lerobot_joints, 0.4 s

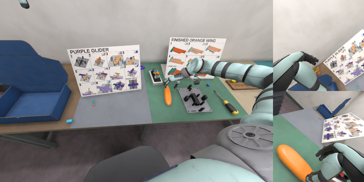R joints 46 88 -63 89 -63 55 91, 451 -402 876, 0 0 -100, 43 90 0, 50, tips 12 9 106, 19 72 106, 3 70 106. L joints 135 58 -83 88 132 -106 93, 496 99 1320, 0 0 -100, -100 0 0, 81, tips 13 10 103, 18 -89 104, 3 -90 105. Torso joints 256. Base. Head -19 46. Camera 126 -28 1375, 57 -23 -79, -33 -94 4
{"right_j1.pos": 46.4, "right_j2.pos": 87.6, "right_j3.pos": -62.5, "right_j4.pos": 89.4, "right_j5.pos": -62.7, "right_j6.pos": 55.4, "right_j7.pos": 91.0, "right_grip.pos": 62, "right_thumb_x.pos": 12.3, "right_thumb_y.pos": 8.6, "right_thumb_z.pos": 105.6, "right_index_x.pos": 19.2, "right_index_y.pos": 71.5, "right_index_z.pos": 106.4, "right_middle_x.pos": 3.5, "right_middle_y.pos": 70.2, "right_middle_z.pos": 106.1, "left_j1.pos": 135.1, "left_j2.pos": 58.0, "left_j3.pos": -83.5, "left_j4.pos": 88.3, "left_j5.pos": 132.1, "left_j6.pos": -106.3, "left_j7.pos": 93.5, "left_grip.pos": 100, "left_thumb_x.pos": 12.7, "left_thumb_y.pos": 10.3, "left_thumb_z.pos": 103.3, "left_index_x.pos": 17.8, "left_index_y.pos": -89.0, "left_index_z.pos": 104.3, "left_middle_x.pos": 3.4, "left_middle_y.pos": -89.5, "left_middle_z.pos": 105.2, "t1.pos": 255.9, "forward.pos": 0.0, "left.pos": 0.0, "turn_left.pos": 0.0, "pan.pos": -19.2, "tilt.pos": 46.1}

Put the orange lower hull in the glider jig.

{"right_j1.pos": 45.4, "right_j2.pos": 85.4, "right_j3.pos": -63.2, "right_j4.pos": 87.6, "right_j5.pos": -63.2, "right_j6.pos": 54.0, "right_j7.pos": 90.3, "right_grip.pos": 76, "right_thumb_x.pos": 12.3, "right_thumb_y.pos": 2.4, "right_thumb_z.pos": 104.8, "right_index_x.pos": 17.5, "right_index_y.pos": 76.7, "right_index_z.pos": 105.0, "right_middle_x.pos": 3.5, "right_middle_y.pos": 76.6, "right_middle_z.pos": 105.0, "left_j1.pos": 135.1, "left_j2.pos": 58.1, "left_j3.pos": -83.5, "left_j4.pos": 88.3, "left_j5.pos": 132.1, "left_j6.pos": -106.3, "left_j7.pos": 93.5, "left_grip.pos": 100, "left_thumb_x.pos": 12.7, "left_thumb_y.pos": 10.3, "left_thumb_z.pos": 103.3, "left_index_x.pos": 17.8, "left_index_y.pos": -89.0, "left_index_z.pos": 104.3, "left_middle_x.pos": 3.4, "left_middle_y.pos": -89.5, "left_middle_z.pos": 105.2, "t1.pos": 255.9, "forward.pos": 0.0, "left.pos": 0.0, "turn_left.pos": 0.0, "pan.pos": -19.2, "tilt.pos": 46.1}
